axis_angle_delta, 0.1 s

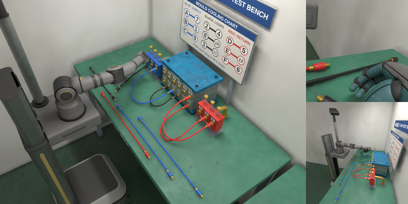R 423 162 45, -45 -24 -86, -55 84 5, 27, tips 13 19 105, 20 60 105, 5 59 105. Base. Camera -99 -1032 1190, 38 58 -72, 84 -55 0

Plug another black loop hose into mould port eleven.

position: -0.9 -0.6 -1.4; rotation: 0.85 0.18 -0.50 4.0; gripper: 2.7; thumb: 0.0 0.0 0.0; index: 0.0 0.1 0.0; middle: 0.0 0.0 0.0
base: 0.0 0.0 0.0
